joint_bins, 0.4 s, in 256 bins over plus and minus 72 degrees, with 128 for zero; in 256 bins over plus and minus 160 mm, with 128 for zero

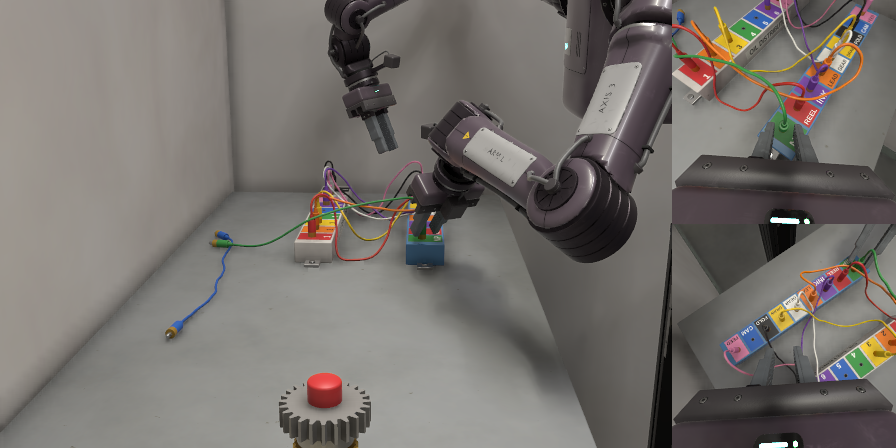R joints 118 50 -138 89 -77 40 -30, 424 -327 151, -37 22 -90, 51 86 0, 27. L joints 25 34 -62 122 -47 -49 65, 349 -63 62, 30 -54 -79, -87 -49 0, 26. Torso joints 791. Base. Camera 380 1213 437, 9 -96 -28, -100 -9 -1

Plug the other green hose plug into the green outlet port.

123 122 140 134 144 106 147 61 134 133 140 147 95 131 161 61 128 128 128 128
